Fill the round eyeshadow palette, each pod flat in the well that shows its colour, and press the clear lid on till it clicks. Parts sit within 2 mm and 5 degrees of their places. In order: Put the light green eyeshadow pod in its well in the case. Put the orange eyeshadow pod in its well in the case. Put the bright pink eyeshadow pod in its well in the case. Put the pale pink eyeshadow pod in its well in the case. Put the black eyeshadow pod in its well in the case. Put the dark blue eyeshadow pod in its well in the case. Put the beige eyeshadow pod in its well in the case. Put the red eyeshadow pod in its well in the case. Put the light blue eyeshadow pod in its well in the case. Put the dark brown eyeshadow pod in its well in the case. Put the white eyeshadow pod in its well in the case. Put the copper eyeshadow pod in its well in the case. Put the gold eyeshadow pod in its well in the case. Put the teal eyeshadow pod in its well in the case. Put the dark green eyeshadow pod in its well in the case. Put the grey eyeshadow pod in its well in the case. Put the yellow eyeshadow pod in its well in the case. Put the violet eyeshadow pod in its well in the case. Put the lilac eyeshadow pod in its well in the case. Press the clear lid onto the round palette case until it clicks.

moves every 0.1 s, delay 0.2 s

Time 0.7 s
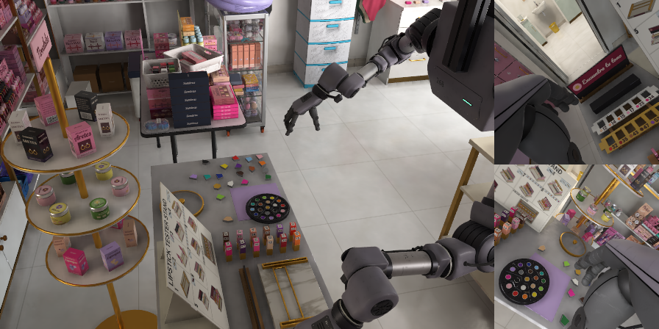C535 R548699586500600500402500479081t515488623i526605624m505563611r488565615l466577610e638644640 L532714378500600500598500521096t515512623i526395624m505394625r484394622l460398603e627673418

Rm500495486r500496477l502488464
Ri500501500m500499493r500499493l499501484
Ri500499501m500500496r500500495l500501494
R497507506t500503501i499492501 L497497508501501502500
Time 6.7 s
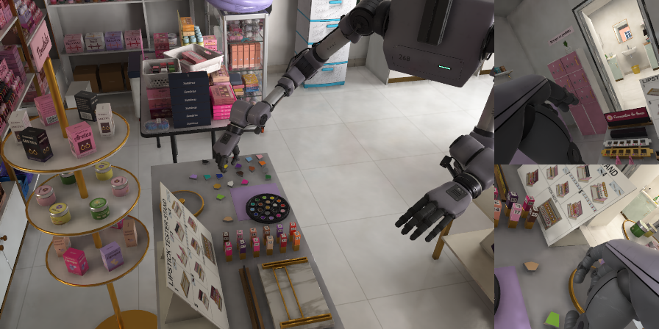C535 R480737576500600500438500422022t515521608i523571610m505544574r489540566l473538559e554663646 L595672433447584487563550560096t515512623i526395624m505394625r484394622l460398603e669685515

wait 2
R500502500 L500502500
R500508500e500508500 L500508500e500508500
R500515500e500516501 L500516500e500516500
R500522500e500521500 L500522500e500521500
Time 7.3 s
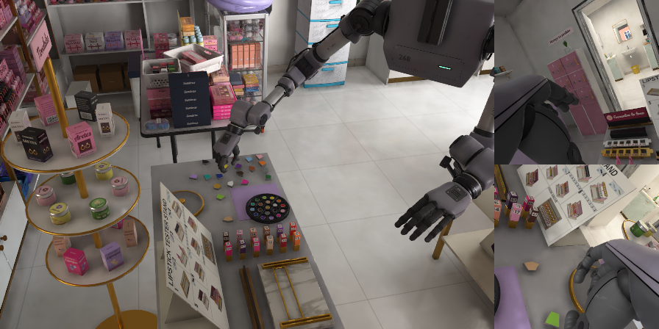C535 R480737577500600500438500422022t515521608i523571610m505544574r489540566l473538559e554664645 L594673433447584487563550560096t515512623i526395624m505394625r484394622l460398603e669686515

R500527500e502525497 L500526500e502522502
R500526500e502524497 L500525500e502522502
R501521500e500521500 L501521500e501521500
R500519500e500520501 L500520500e500521500
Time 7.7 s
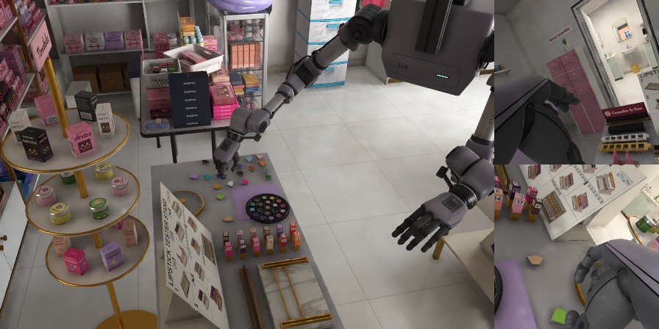C535 R480749577500600500437500422022t515521608i523571610m505544574r489540566l473538559e555674644 L594684433447584487563550560096t515512623i526395624m505394625r484394622l460398603e670695515

R500520500e500521500 L500521500e500521500
R500521500e500521500 L500520500e499521500
R500518500e499519502 L500518500e499521499
R500512500e498514504 L500512500e498518498
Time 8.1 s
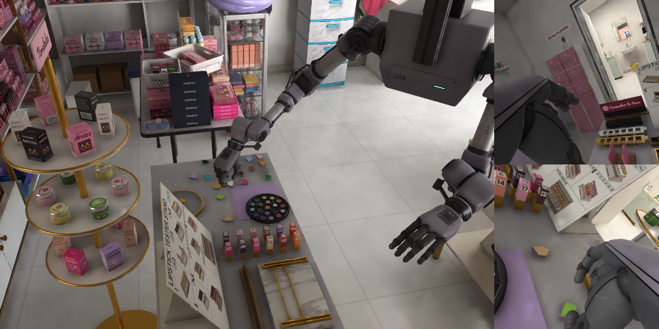C535 R480757577500600500438500422022t515521608i523571610m505544574r489540566l473538559e555683645 L594693433447584487563549560096t515512623i526395624m505394625r484394622l460398603e670704515

hold
hold
hold
hold
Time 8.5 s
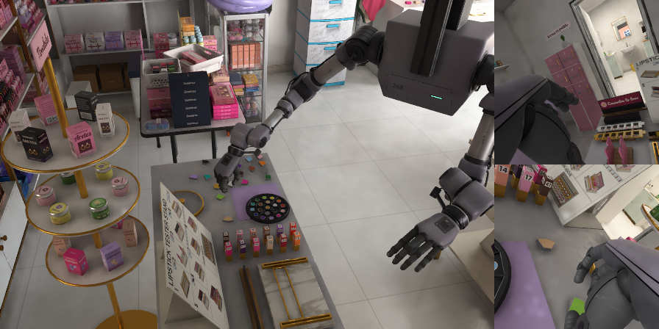C535 R480760577500600500437500422022t515521608i523571610m505544574r489540566l473538559e554687646 L595696433447584487563550560096t515512623i526395624m505394625r484394622l460398603e669709515

hold
R489500504
R478501509
R471508511
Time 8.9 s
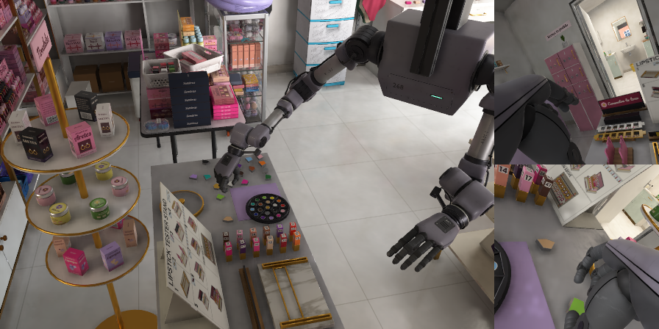C535 R479761577500600500437500422022t515521608i523571610m505544574r489540566l473538559e553687645 L595696433447584487563549560096t515512623i526395624m505394625r484394622l460398603e669709515

R472516511
R483518507500501500500
R493514503
R499509501
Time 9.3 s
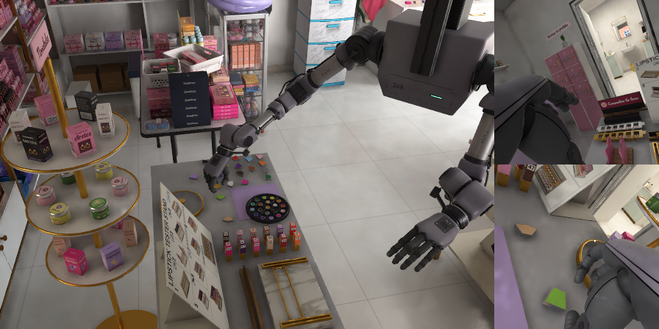C535 R468766581501600500437500422022t515521608i523571610m505544574r489540566l473538559e548688638 L594696433447584486563550560096t515512623i526395624m505394625r484394622l460398603e669709515

R500505500
hold
hold
hold
